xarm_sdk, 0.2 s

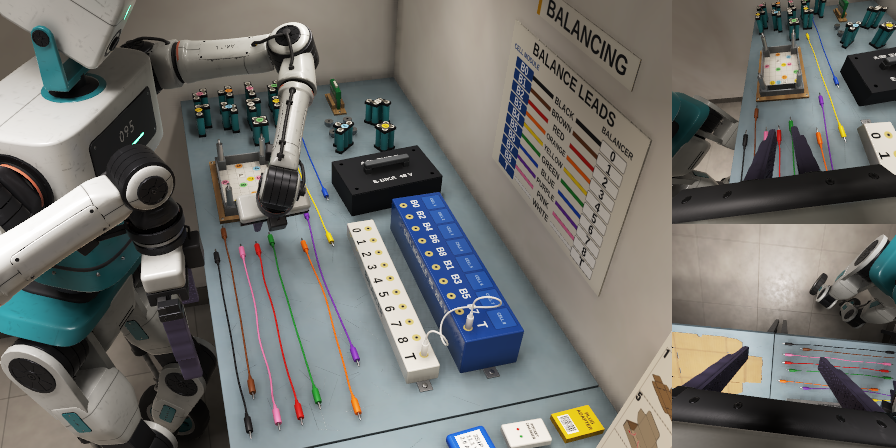R 379 -301 273, 8 3 -100, -42 91 0, 128. L 324 152 98, -32 53 -78, 85 53 1, 27. Base. Camera 730 -879 982, -19 75 -63, 97 25 0
right.set_servo_cartesian([379.2, -300.5, 272.8, -179.9, 4.9, -154.9])
right.set_gripper_position(850)
left.set_servo_cartesian([324.0, 151.9, 98.0, 179.2, -38.6, 122.6])
left.set_gripper_position(183)
base.move(0.0, 0.0, 0.0)

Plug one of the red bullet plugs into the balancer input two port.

left.set_servo_cartesian([299.8, 162.2, 76.1, 179.8, -44.1, 119.1])
left.set_gripper_position(194)
